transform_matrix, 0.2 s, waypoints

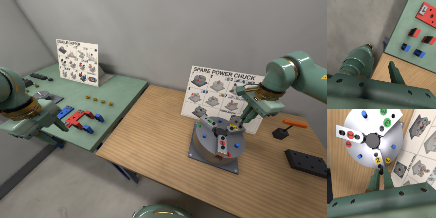R 438 -333 189, -1 0 -100, 99 14 -1, 12. L 348 376 196, -1 0 -100, 99 -17 -1, 42. Base. Camera 152 1 539, 69 1 -72, 1 -100 0
right matrix: -0.139 0.990 -0.006 0.438 0.990 0.139 0.000 -0.333 0.001 -0.006 -1.000 0.189; gripper: 0.012
left matrix: 0.167 0.986 -0.006 0.348 0.986 -0.167 -0.002 0.376 -0.003 -0.006 -1.000 0.196; gripper: 0.042
base: 0.000 0.000 0.000

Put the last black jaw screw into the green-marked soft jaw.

right matrix: -0.437 0.899 -0.007 0.452 0.899 0.437 0.002 -0.288 0.005 -0.005 -1.000 0.196; gripper: 0.000
left matrix: 0.167 0.986 -0.006 0.348 0.986 -0.167 -0.003 0.376 -0.004 -0.005 -1.000 0.196
